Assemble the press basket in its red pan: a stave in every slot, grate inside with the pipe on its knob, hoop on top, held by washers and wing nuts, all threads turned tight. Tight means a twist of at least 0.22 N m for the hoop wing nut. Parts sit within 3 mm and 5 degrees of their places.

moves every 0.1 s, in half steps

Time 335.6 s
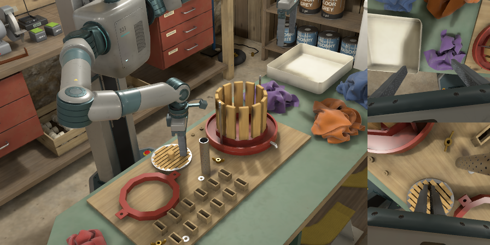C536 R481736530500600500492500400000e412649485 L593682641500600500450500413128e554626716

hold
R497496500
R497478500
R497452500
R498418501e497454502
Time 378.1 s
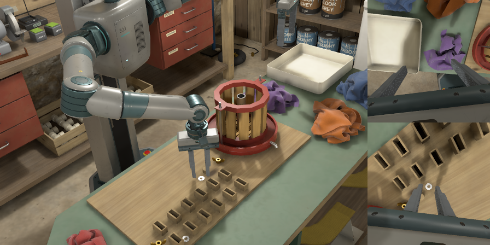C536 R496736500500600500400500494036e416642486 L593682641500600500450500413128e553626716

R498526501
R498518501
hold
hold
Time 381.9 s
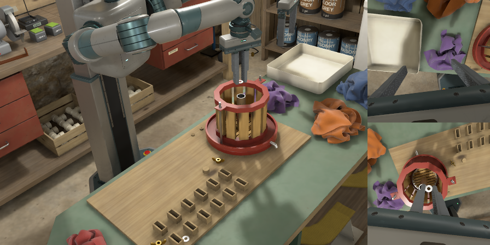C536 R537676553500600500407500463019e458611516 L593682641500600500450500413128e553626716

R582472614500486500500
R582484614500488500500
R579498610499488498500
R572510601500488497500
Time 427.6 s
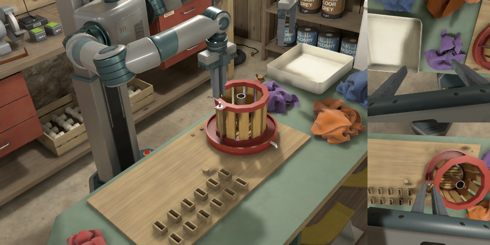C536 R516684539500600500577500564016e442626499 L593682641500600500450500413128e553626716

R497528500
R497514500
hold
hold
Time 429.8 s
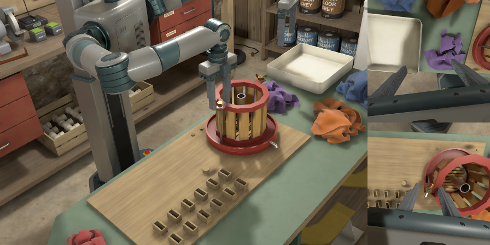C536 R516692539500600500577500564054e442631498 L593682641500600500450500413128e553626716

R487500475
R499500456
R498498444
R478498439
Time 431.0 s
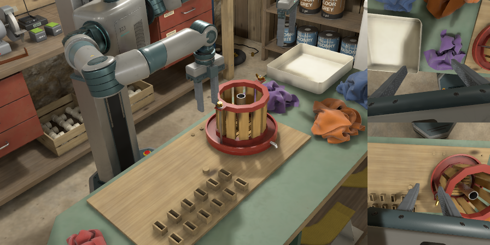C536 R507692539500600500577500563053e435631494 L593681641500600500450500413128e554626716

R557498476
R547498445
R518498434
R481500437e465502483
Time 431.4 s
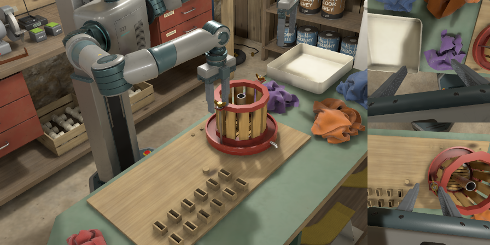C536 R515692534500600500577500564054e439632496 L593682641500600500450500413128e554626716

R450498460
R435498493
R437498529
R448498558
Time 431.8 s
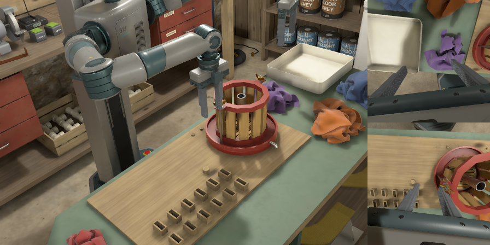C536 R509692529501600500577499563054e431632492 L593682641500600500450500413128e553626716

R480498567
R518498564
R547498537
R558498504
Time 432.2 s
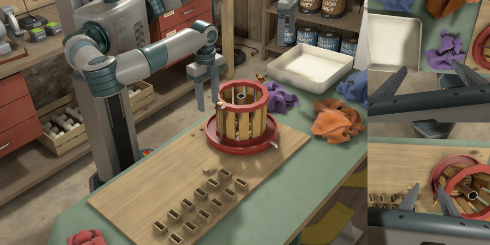C536 R508692539500600500577500563053e436631494 L593681641500600500450500413128e554626716

R555498470
R540498443500500500500
R513498433e487504492
R475500439e460504480
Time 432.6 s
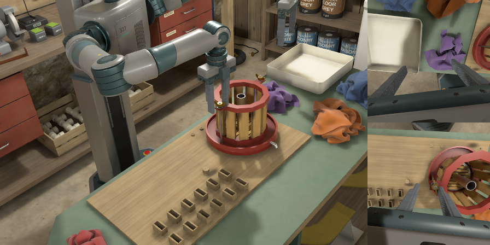C536 R515692533499600500577500564054e439632496 L593682641500600500450500413128e553626716

R447498465e447500475
R433498497e452498479
R439498532
R454498562
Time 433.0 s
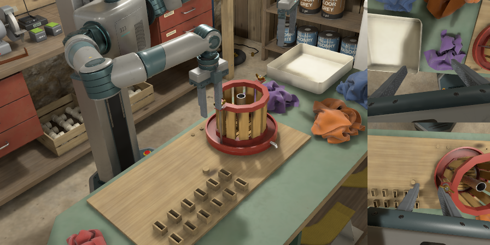C536 R508692530501600500577499563054e431631492 L593682641500600500450500413128e554626716

R486498568
R522498561
R551498532
R560500500
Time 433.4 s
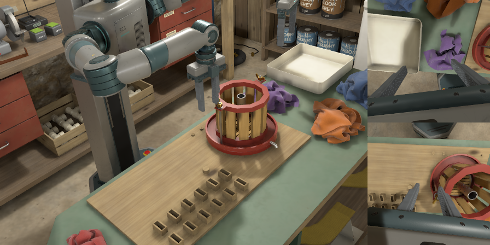C536 R508692539500600500577500563053e436631495 L593682641500600500450500413128e554626716

R552498466
R535500439
R504498432
R469500441
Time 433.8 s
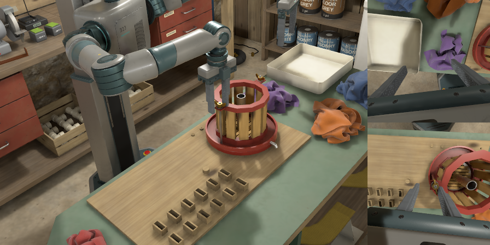C536 R515692533499600501577500564055e439632496 L593682641500600500450500413128e553626716

R442498468
R434498504e453496480
R443496537
R464496562
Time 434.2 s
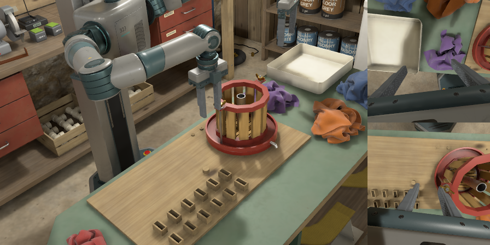C536 R507692531501600500577500563054e431632492 L593682641500600500450500413128e553626716

R493498568
R530498557
R553498528
R561500495
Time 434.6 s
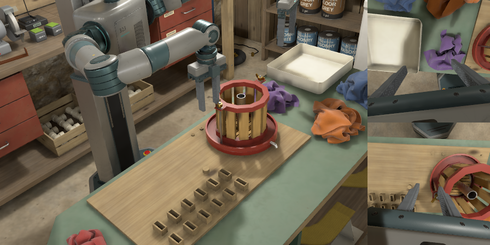C536 R509692539500600500577501564053e437631495 L593681641500600500450500413128e553626716

R551500482502492499500
R535500494502476499500
R522500509500452497500
R509498516499426498500e520502510
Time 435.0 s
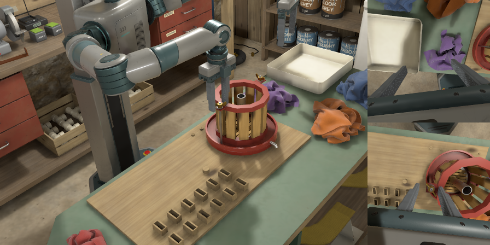C536 R516693538499600501570500572054e442632497 L593682641500600500450500413128e553626716

R503496510499426498500
R498496504499448498500
hold
hold
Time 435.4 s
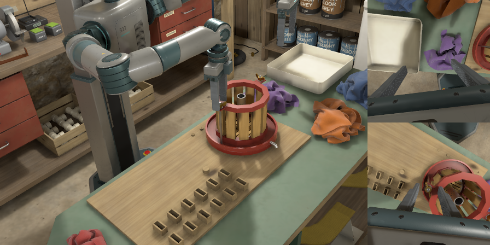C536 R516692540500600500543500590054e442632498 L593682641500600500450500413128e553626716

hold
hold
R497500500500500500460
R499502498500500500460
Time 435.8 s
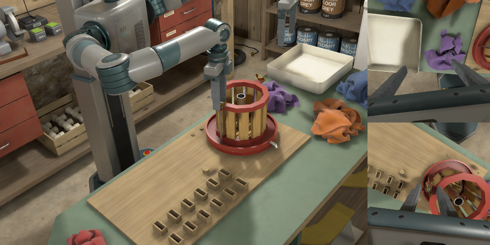C536 R516692540500600500542500591030e442632498 L593682641500600500450500413128e553626716

R499502498500500500460
R499502498500500500484
hold
R499502498500508500500
R499502498500542500500
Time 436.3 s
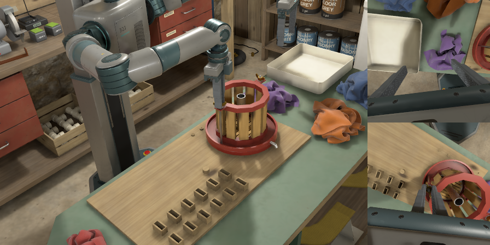C536 R516692539500600500543500590016e442632498 L593682641500600500450500413128e554626716

R499502498500582500500
R499502498500614500500
R499502498500630500500e504488505
R499502498500634500500
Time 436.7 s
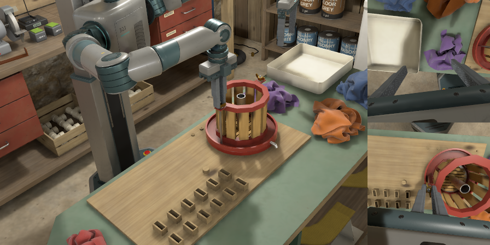C536 R516692539500600500582500558016e442631498 L593682641500600500450500413128e554626716

R499502498500636500500
R499502498500636500500
R499502498500636500500e501484504
R499502498500636500500
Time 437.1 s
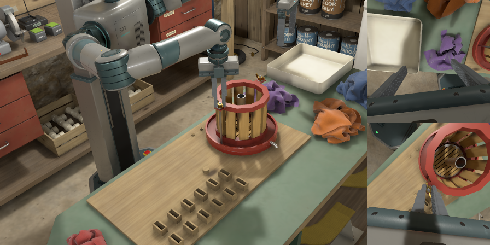C536 R517692540500600500599500488016e442628498 L593682641500600500450500413128e554626716

R499502498500636500500
R497500500500638500500
R497500500500630500500e501484504
R497500500500598500500
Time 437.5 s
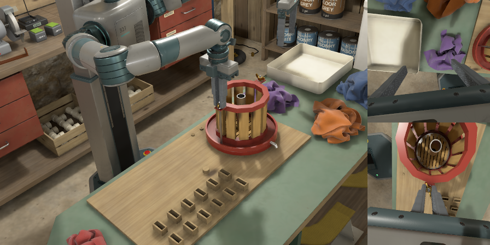C536 R517692539500600500566500424016e442626499 L593682641500600500450500413128e554626716

hold
hold
hold
hold
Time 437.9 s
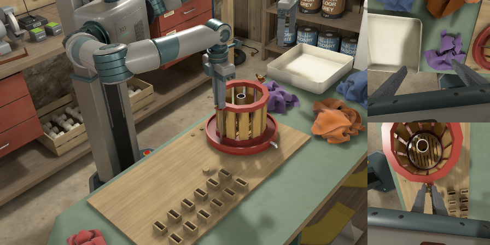C536 R517692539500600500547500412016e441624499 L593682641500600500450500413128e554626716

hold
R497500500500506500534
hold
hold
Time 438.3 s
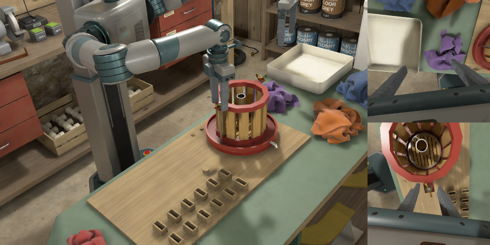C536 R517693539500600500546500411050e441624499 L593682641500600500450500413128e554626716

hold
R497488500
R498470501
R504456505500496500500
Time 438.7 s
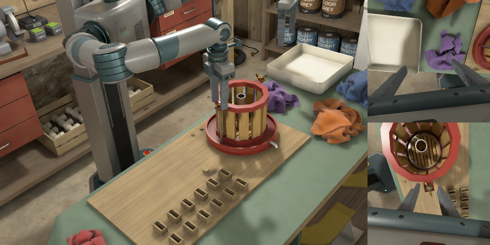C536 R517691539500600500545500411050e441624499 L593682641500600500450500413128e553626716

R511448514500486500500
R527450533500468500500
R549454553500448500500
R569460573500432500500
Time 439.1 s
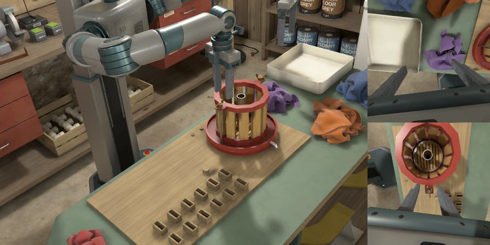C536 R522683544500600500561500421050e445620502 L593682641500600500450500413128e553626716

R581466586500422500500
R587476595500418500500e602496584
R591486597499414498500e602502591
R593498598499414498500e600510595
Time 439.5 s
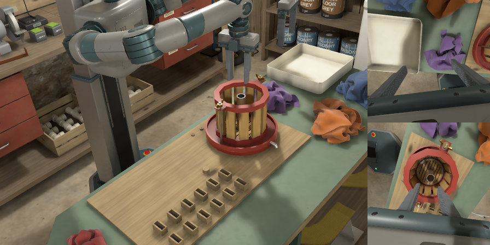C536 R536679559499600500590501456050e461619515 L593682641500600500450500413128e554626716

R593510598500414497500e597522597
R589520596502416499500e591528599
R584530590502418499500
R572536576500428497500
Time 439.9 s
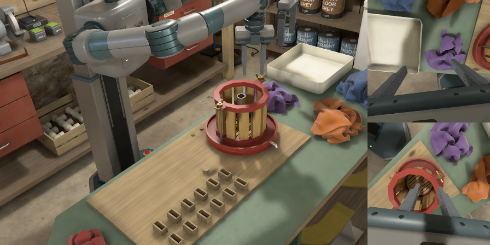C536 R551683574499600500600501501050e476622531 L593682641500600500450500413128e553626716

R554542557500442497500
R532546536500462497500
R515550516499478498500
R504542505
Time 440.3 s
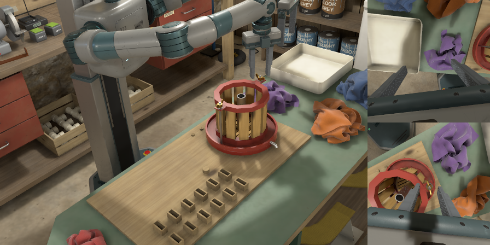C536 R557690580499600500597501522050e483628539 L593682641500600500450500413128e553626716

R498528501
hold
hold
hold
hold
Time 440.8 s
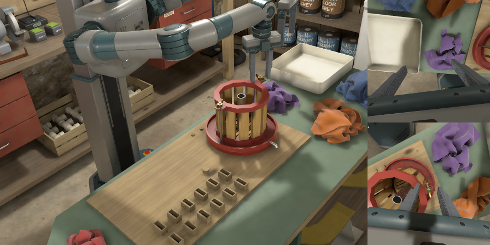C536 R557693581499600500597501523050e483630539 L593682641500600500450500413128e553626716

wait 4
R496496498
hold
hold
R497498500502500499460
R497498500502500499460
R497498500500500500460
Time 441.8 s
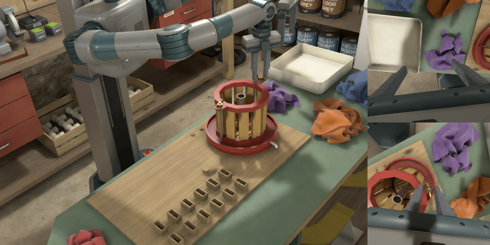C536 R557693580500600500597500523017e483630538 L593682641500600500450500413128e553626716

R497498500500500500483
R496498498
hold
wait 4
R496498498500524500500
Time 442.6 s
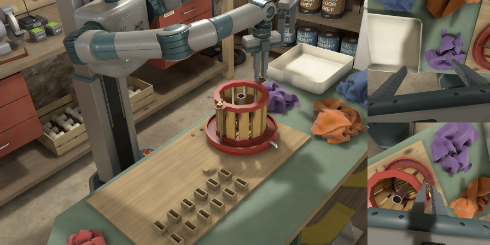C536 R557693581500600500597500523016e483630538 L593682641500600500450500413128e553626716

R496498498500564500500
R496498498500602500500
R496498498500624500500
R496498498500634500500
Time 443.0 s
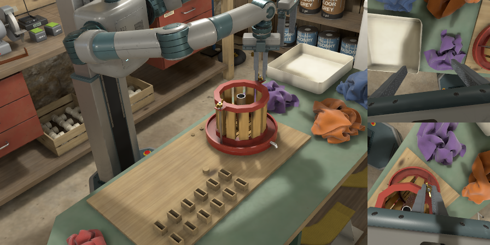C536 R557693580500600500596500471016e483629538 L593682641500600500450500413128e553626716

R496498498500636500500
R496498498500638500500
R497498500498638501500
R497498500498638501500e502482513
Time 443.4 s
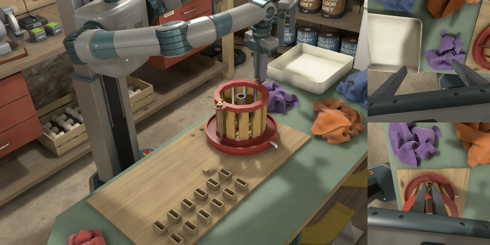C536 R557693581500600500550500414016e482627538 L593682641500600500450500413128e553626716

R499498498498638501500
R499498498500614500500
R498498497499574498500
R498498497499536498500
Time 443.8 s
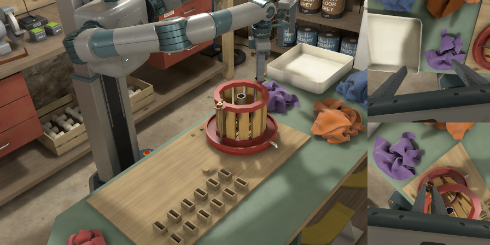C536 R557693581500600500495500400016e482624539 L593682641500600500450500413128e554626716

hold
hold
hold
R498498497500540500500
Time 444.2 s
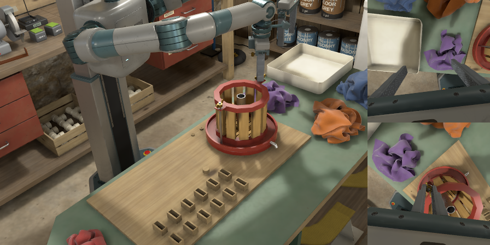C536 R557693581500600500492500400016e482623539 L593682641500600500450500413128e553626716

R498498497500580500500
R498498497500612500500
R498498497500618500500
R498498497500588500500
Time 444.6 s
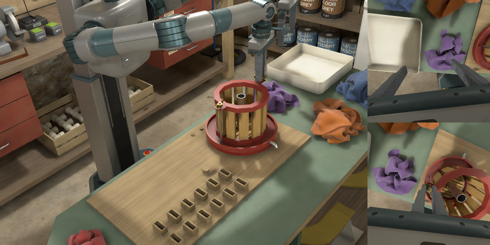C536 R557693581500600501441501419016e482622540 L593682641500600500450500413128e554626716

R498498497498552501500
hold
hold
hold
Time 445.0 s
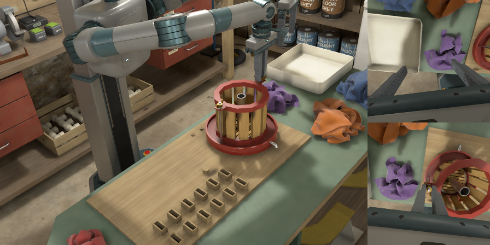C536 R557693581500600500431500428016e482621540 L593682641500600500450500413128e554626716

hold
R498498497499544498500
R498498497499578498500
R498498497499578498500
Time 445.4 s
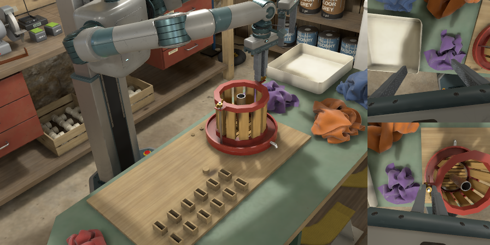C536 R557693581500600500416500445016e482620540 L593682641500600500450500413128e554626716

R498498497500552500500
hold
hold
hold
